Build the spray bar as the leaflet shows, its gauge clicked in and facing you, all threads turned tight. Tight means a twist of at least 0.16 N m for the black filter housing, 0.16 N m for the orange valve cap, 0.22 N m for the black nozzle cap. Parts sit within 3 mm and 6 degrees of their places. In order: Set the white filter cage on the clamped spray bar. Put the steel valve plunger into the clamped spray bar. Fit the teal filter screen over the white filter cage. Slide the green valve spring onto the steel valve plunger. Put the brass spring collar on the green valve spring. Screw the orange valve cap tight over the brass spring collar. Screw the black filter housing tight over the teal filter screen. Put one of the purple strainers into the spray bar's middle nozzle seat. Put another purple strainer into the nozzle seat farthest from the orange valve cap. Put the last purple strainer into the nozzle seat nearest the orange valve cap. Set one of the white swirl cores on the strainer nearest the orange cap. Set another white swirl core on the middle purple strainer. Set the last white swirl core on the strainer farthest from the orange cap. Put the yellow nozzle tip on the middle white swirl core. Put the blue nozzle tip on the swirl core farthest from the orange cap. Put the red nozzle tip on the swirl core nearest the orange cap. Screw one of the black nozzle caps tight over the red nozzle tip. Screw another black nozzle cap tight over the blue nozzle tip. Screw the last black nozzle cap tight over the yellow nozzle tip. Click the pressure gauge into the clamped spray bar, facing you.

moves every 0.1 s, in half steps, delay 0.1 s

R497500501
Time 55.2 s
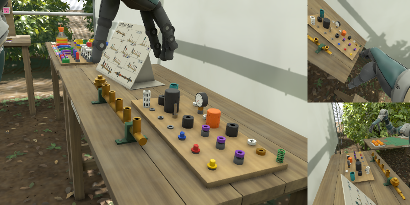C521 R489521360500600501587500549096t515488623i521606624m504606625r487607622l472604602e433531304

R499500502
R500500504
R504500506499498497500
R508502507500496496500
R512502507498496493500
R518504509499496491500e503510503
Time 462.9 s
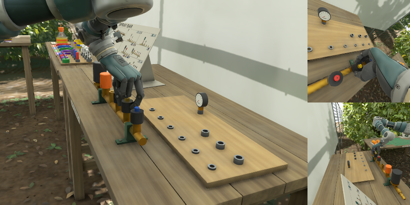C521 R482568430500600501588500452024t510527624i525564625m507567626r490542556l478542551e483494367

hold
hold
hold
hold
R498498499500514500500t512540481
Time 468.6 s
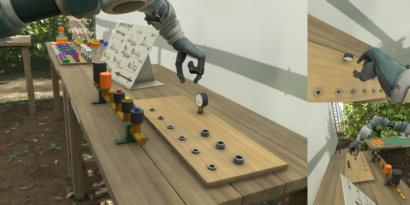C521 R533557461499600499599501516016t516525624i516569625m506544574r490540566l479539559e484494378

R558530539503464499500
R534536523503466499500m500500501
R513530511503476499500
R500520504
R497510503500498500500
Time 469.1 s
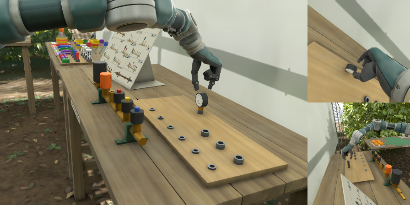C521 R542565467500600500592500539021t515522624i516572625m506544574r490540566l479539559e485501381

hold
hold
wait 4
R496510499500496500500t501503500i500499500
R496524499500494500500t501511498i501491499m500500498r500500498l500500499
R496538499t500503500i500498500m500499500r499500500l501500500
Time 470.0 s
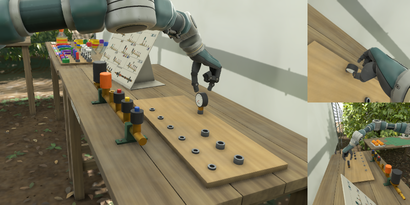C521 R542567467500600500592501540019t515523624i516572625m506544574r490540566l479539559e485503381

R496540500t499497500i499501500r500500501l500500501
R496532500m500500501r500500501l500500501
R497520501
R497508501
hold
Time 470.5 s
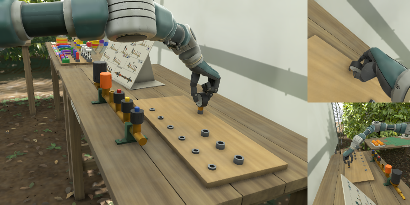C521 R542575467499600500591501541019t515523624i515571625m506543574r490540566l479539560e486506382

hold
hold
hold
hold
hold
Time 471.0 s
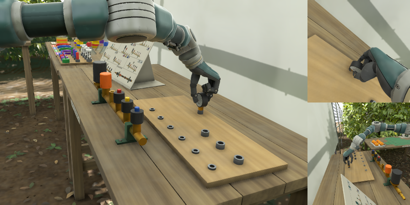C521 R542575467500600500591501541019t515523624i515571625m506543574r490540566l479539560e486506382

hold
hold
hold
hold
hold
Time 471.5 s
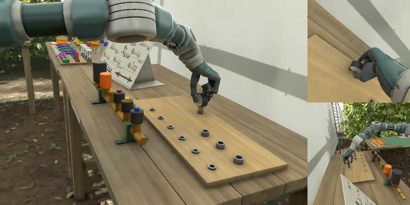C521 R542575467500600500591501541019t515523624i515571625m506543574r490540566l479539560e486506382

hold
hold
hold
hold
hold
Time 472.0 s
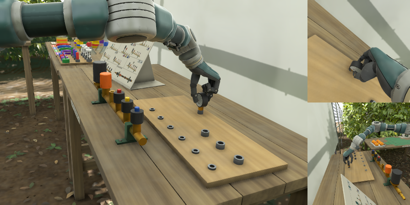C521 R542575467500600500591501541019t515523624i515571625m506543574r490540566l479539560e486506382

R497500501t500504500i500498500
Rt500505500i500496500
hold
R496500500t500504500i500496500
Rt500503500i500496500
Rt500503500i500496500
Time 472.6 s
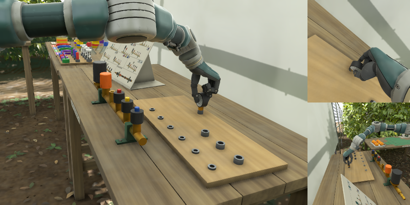C521 R542575467500600500591501541011t515528624i515566625m506543574r490540566l479539560e486506382

Rt500503500i500496500
Rt500503500i500496500
Rt500499500i500499500
Rt501514495i502486495m500500498r500500498l500500499
Rt503529488i505472487m500500497r500500497l501500497
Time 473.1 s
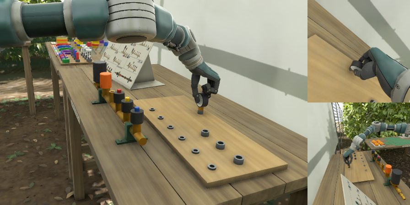C521 R542575467500600500591501541008t515530624i515563625m506543574r490540566l479539560e486506382

R497496501t505539481i507464480m500500497r500500497
R497484501t505537481m500500497r500500497l501501497
R496468500t506537481i507464480m500500497r500500497
R483448500m500500497r500500497l500500498
R465434502m500500497r500500497l500500498
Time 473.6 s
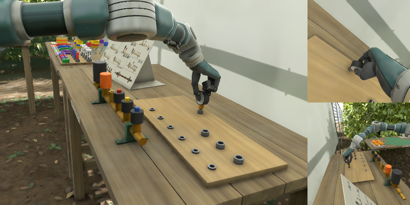C521 R542571467500600500591500541004t514533623i516561625m506544569r490540561l479540556e486503381

R435432502
R408440500m500500497r500501497l500501498
R393452501
R389460501m500500497l500501498e490460481
R383468504m500501498r500501498
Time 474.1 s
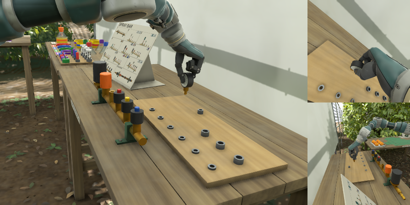C521 R522556466500600500591500541004t514533623i515561625m506544565r490541558l478541553e483493374

R382474503
R382480503
R382484503500502500500m500501499r499502499l500501499
R380488502
R380494502e490474526
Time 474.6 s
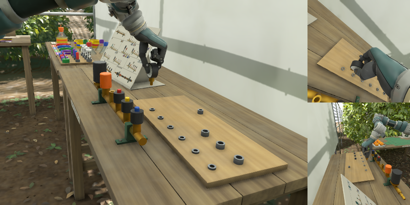C521 R489550466501600500592499540005t514533623i515561625m507545563r490543555l478542551e481485375

R388500503e489476534
R399508503
R420518502
R446524501
R472524500
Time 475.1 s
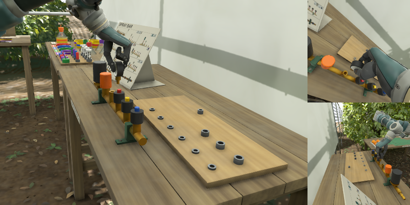C521 R467553466500600500591500540005t514533623i515561625m507546563r490543555l478542551e479482383

R489518500
hold
hold
hold
hold
hold
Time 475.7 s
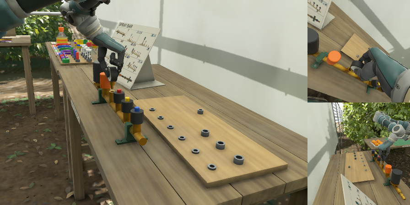C521 R466556466500600500591500540005t514533623i515561625m507546563r490543555l478542551e480483385

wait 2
R496500500
R496502500501502498500
R493506502501502496500
R493506502502500494500
R493506502501500496500t508536481
R496508500
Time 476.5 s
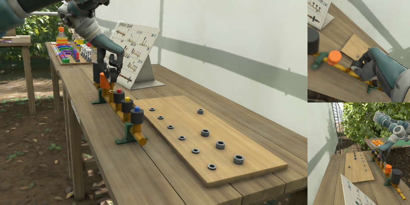C521 R465557466502600501592497540005t516533623i515561625m507546563r490543555l478542551e480484386

R496510500
R497510501
R497508501
R498512499t504536482
R498516499
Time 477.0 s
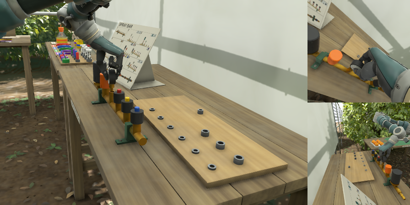C521 R465558466503600502592497539005t518534623i515561625m507546563r490543555l478542551e480484387

R497500501
hold
hold
Rt503536482
hold
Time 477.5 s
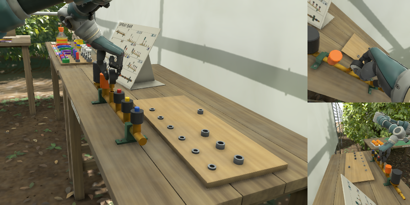C521 R465558466502600501592497539005t517534623i515561625m507546563r490543555l478542551e480484387

hold
hold
R496504500
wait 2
R498506499
R496504500
R496502500t502536482
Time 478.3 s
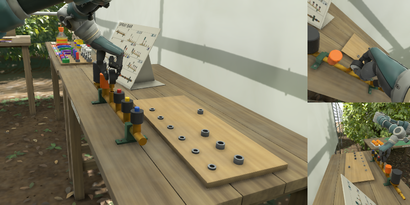C521 R465558466503600501592497539005t517534623i515561625m507546563r490543555l478542551e480484387

hold
R497502501
R498500499
R499500497
R495498496
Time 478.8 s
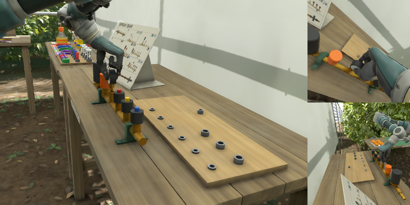C521 R465558466502600501592497539005t516534623i515562625m507546563r490543555l478542551e480484386

R494498500
R495500502
R497502503
R497506501
R497508501
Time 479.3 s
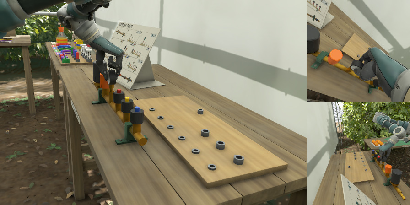C521 R465559466503600501592497539005t515534623i515562625m507546563r490543555l478542551e480485387

R496508500
R496506500
R496506499
R498508499
R497510501499500497500
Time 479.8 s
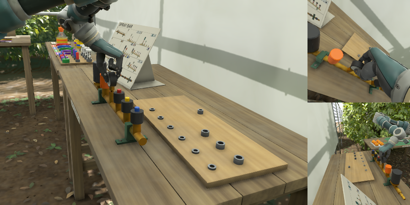C521 R465560466503600501592497540005t514534623i515562625m507546563r490543555l478542551e480486387

R497510501
R496510500501500498500
R497510501
R497512501
hold
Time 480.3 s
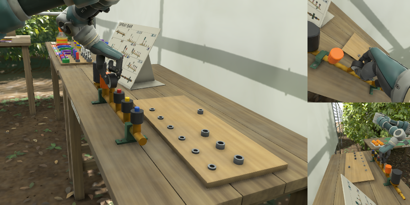C521 R465562466504600502592495539005t513534623i515562625m507546563r490543555l478542551e480486388

R498510499
hold
R498508499t508535482i508463479
hold
R497500501500500500500
hold
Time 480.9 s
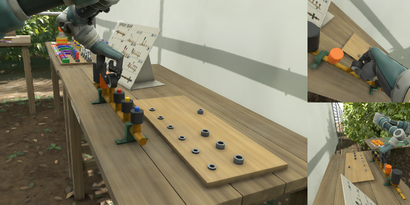C521 R465561466504600502592496540005t513534623i516561625m507546563r490543555l478542551e480486388

hold
hold
hold
R497504501500504500500
R497506501500508500500
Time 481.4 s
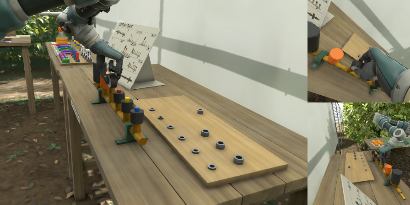C521 R465561466504600502592496539005t513534623i516561625m507546563r490543555l478542551e480486388

R497510501
R497512501
R497514501
R497516501
hold
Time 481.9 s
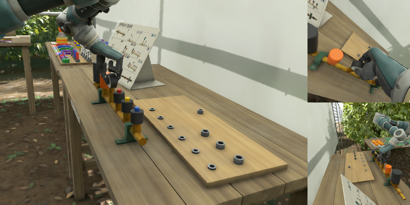C521 R465562466504600502593495536005t513534623i516561625m507546563r490543555l478542551e480487389

Rt509536482i508464480
hold
hold
R497510501t507536481
R497506501
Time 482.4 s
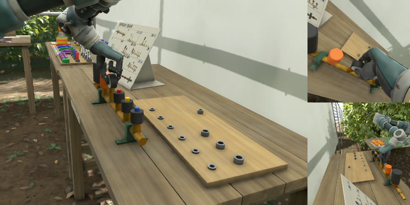C521 R465562466504600502593496536005t513534623i515561625m507546563r490543555l478542551e480487389

R497502501
R497498501
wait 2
R497496501
R497492503
hold
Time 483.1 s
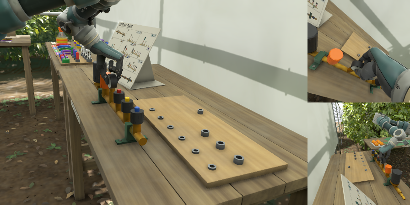C521 R465562466504600501593496536005t513533623i515561625m507546563r490543555l478542551e480486389

hold
R497496503t505529488i505472487
R497498503t502510497i502490497
Rt500499500i500501500
Rt500499500i499501500
Rt500499500i499501500
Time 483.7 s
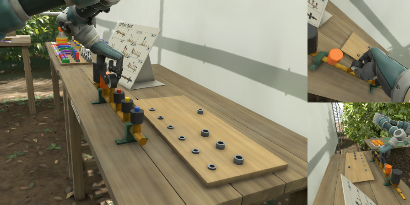C521 R465561466504600502593496536009t513531624i516564625m507546563r490543555l478542551e480486389

R497496501t501499500i500502500
R498484499t501494500i500506500m500500502r500499501l500499501
R498468499t502486500i500512500m500498506r500499502l501497503
R498448499t502484500i500516500m500500506r500498506l501497504
R497432501t501485500i500515500m500500506r500499504l500500504
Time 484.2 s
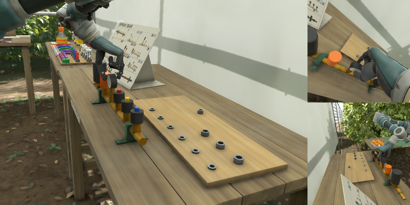C521 R465553466504600502593496536031t515516624i515579625m507545568r490541560l478539554e479483387

R497418501499502502500i500508500m500500505r500499506l500500503
R497412501499502504500m500499504r500499505
R497412501499500504500m500499503r500499504l501500502
R497418501r500500502
R499430502499500504500r500500501l500500502
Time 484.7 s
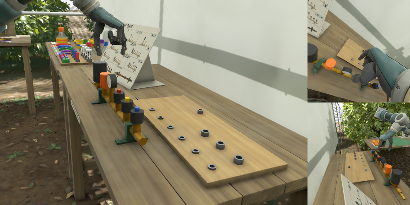C521 R465534466502600501593498536040t515509624i515584625m507544574r490540565l478540557e476474381

R499444504e486476491
R497460501497500503500
R496472500l501500501
R497486501
hold
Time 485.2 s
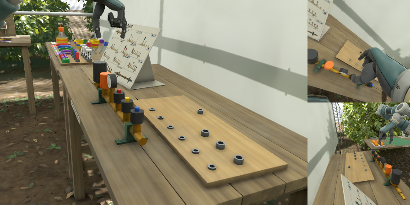C521 R465524466500600499593501536040t515509624i515584625m507544574r490540566l479540559e473470380

hold
R496500500l500499500
hold
hold
hold
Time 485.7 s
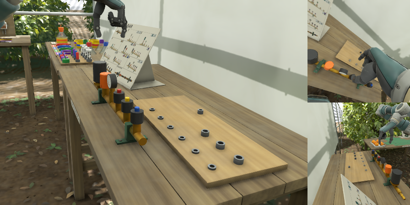C521 R465524466500600499593501536040t515509624i515584625m507544574r490540566l479539559e473470380

hold
hold
hold
hold
hold
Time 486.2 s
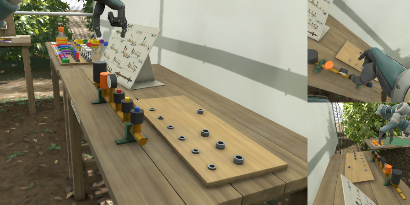C521 R465524466500600499593501536040t515509624i515584625m507544574r490540566l479539559e473470380

done
